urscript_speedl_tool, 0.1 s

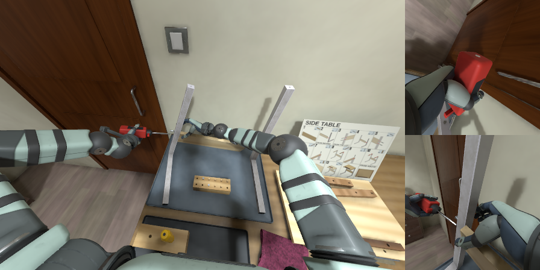R -106 483 464, -86 48 -19, -36 -30 88, 62, tips 13 2 104, 18 77 105, 3 77 105, -11 77 103. L -305 459 460, 15 -2 99, 37 -93 -8, 10, tips 17 -26 101, 18 -51 104, 3 -46 101, -9 -54 101. Base. Head 6 48. Camera 700, 0 74 67, 100 0 0

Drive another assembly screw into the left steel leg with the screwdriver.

speedl(in_tool([0.000, 0.000, 0.000, 0.00, 0.00, 0.00]), a=5) # right
rq_move(171) # right
set_thumb([0.011, 0.106, 0.000]) # right
set_index([0.000, -0.050, 0.000]) # right
set_middle([0.000, -0.051, 0.005]) # right
set_ring([0.000, 0.000, 0.000]) # right
speedl(in_tool([0.000, 0.000, 0.000, 0.00, 0.00, 0.00]), a=5) # left
rq_move(255) # left
set_thumb([0.000, 0.000, 0.000]) # left
set_index([0.000, 0.000, 0.000]) # left
set_middle([0.000, 0.000, 0.000]) # left
set_ring([0.000, 0.000, 0.000]) # left
set_base([0.000, 0.000, 0.00])
set_head([0.00, 0.00])
